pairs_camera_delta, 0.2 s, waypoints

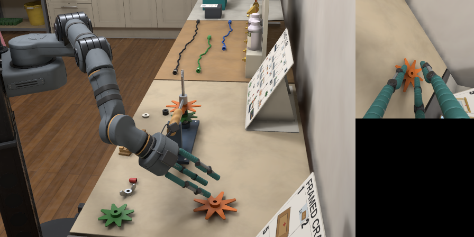R 82 178 1205, 79 51 35, 61 -72 -33, 46. Base. Camera 792, -4 -89 -46

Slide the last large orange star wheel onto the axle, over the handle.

position x=+0 y=+2 z=-2 rotation rx=-0.6 ry=+1.0 rz=+0.5 | base forward=+0 left=+0 turn_left=+0.0
